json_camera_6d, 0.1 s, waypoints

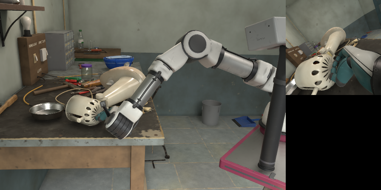R -181 84 1059, -77 17 61, 54 -33 77, 0, tips 18 37 106, 19 55 108, 7 45 63, -10 43 56. Camera 457, 3 -95 -30
{"arm": {"position": [-0.181, 0.084, 1.059], "rotation": [-0.335, -0.927, -0.167, 0.540, -0.334, 0.772], "gripper": 0.000, "thumb": [0.018, 0.037, 0.106], "index": [0.019, 0.055, 0.108], "middle": [0.007, 0.045, 0.063], "ring": [-0.010, 0.043, 0.056]}}

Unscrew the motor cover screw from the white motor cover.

{"arm": {"position": [-0.182, 0.085, 1.058], "rotation": [-0.334, -0.928, -0.165, 0.539, -0.331, 0.774], "gripper": 0.003, "thumb": [0.018, 0.032, 0.108], "index": [0.019, 0.059, 0.108], "middle": [0.007, 0.045, 0.063], "ring": [-0.010, 0.043, 0.056]}}
